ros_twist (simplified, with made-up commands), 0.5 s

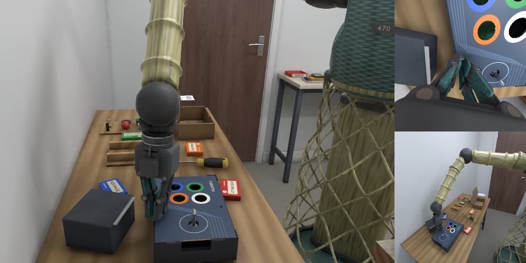R 846 -238 81, 7 3 -100, -37 93 0, 8. Base. Camera 1232 181 495, -72 -58 -38, -64 77 3

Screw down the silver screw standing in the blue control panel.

twist: {linear: {x: -0.005, y: -0.031, z: 0.000}, angular: {x: 0.00, y: -0.02, z: -1.96}}
gripper: {position: 0.000}
cmd_vel: {linear: {x: 0.000, y: 0.000}, angular: {z: 0.000}}
